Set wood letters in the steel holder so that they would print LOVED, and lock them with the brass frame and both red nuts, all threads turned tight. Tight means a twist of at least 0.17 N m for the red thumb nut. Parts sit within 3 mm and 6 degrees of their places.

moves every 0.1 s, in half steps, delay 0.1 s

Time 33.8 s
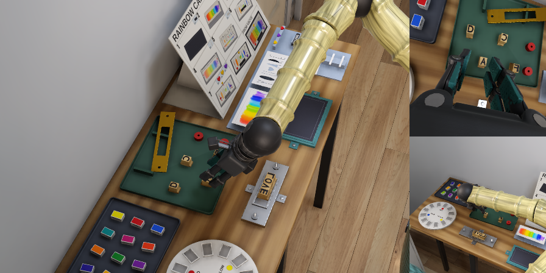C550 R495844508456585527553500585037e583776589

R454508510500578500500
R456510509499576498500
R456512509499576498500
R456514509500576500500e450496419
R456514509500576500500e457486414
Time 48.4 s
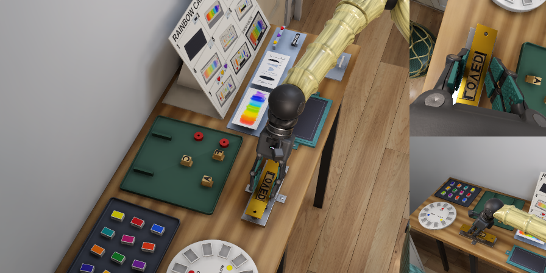C550 R529852504479589459407495537042e616792620

hold
hold
hold
hold
R499494498
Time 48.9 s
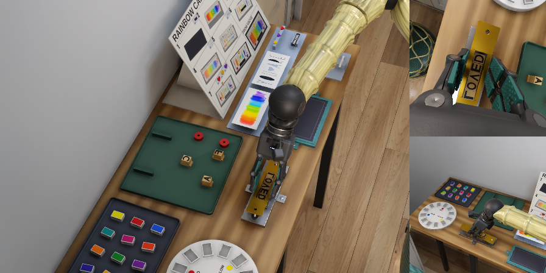C550 R529853504479589459407495537042e616792620

R499484498
R499476498503500501500
R501476497504500500500
R500490496512500497500
R500506496519502494500
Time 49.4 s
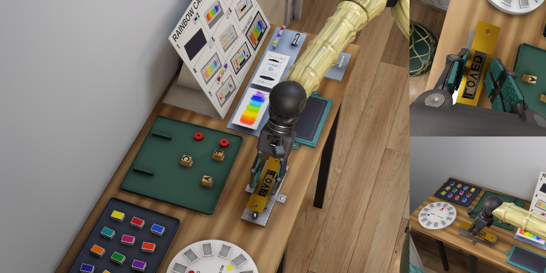C550 R530849503480591463407494537042e615787618

R500514496519502494500
R501512497514500496500
R500508500
hold
hold
